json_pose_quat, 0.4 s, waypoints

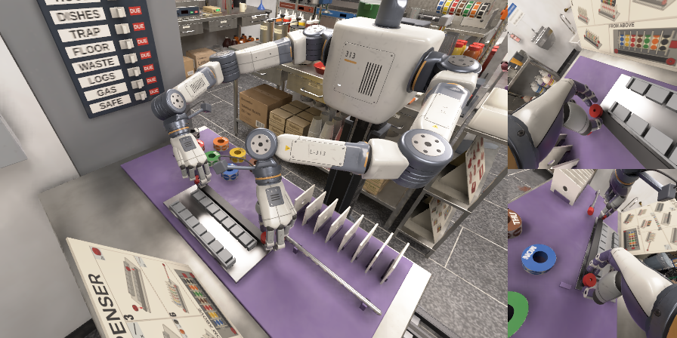R 650 -171 60, 0 0 -100, 14 99 0, 32, tips 16 23 124, 24 70 125, 6 70 125, -10 40 66, -21 39 59. L 651 109 61, 0 0 -100, -43 -91 0, 33, tips 15 -23 125, 24 -71 126, 6 -71 126, -10 -40 66, -21 -39 59. Base. Camera 930 323 568, -55 -53 -65, -71 70 4
{"right": {"position": [0.650, -0.171, 0.060], "rotation": [0.001, 0.071, 0.998, 0.000], "gripper": 0.032, "thumb": [0.016, 0.023, 0.124], "index": [0.024, 0.070, 0.125], "middle": [0.006, 0.070, 0.125], "ring": [-0.010, 0.040, 0.066], "little": [-0.021, 0.039, 0.059]}, "left": {"position": [0.651, 0.109, 0.061], "rotation": [0.001, 0.976, -0.218, 0.001], "gripper": 0.033, "thumb": [0.015, -0.023, 0.125], "index": [0.024, -0.071, 0.126], "middle": [0.006, -0.071, 0.126], "ring": [-0.010, -0.040, 0.066], "little": [-0.021, -0.039, 0.059]}, "base": [0.000, 0.000, 0.000]}

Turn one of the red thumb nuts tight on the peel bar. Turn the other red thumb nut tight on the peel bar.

{"right": {"position": [0.650, -0.172, 0.059], "rotation": [0.001, 0.071, 0.997, 0.000], "gripper": 0.014, "thumb": [0.015, 0.032, 0.124], "index": [0.023, 0.063, 0.125], "middle": [0.006, 0.063, 0.125]}, "left": {"position": [0.651, 0.109, 0.059], "rotation": [0.001, 0.976, -0.219, 0.000], "gripper": 0.015, "thumb": [0.015, -0.034, 0.125], "index": [0.024, -0.064, 0.126], "middle": [0.007, -0.060, 0.126], "ring": [-0.010, -0.041, 0.065], "little": [-0.022, -0.039, 0.059]}}
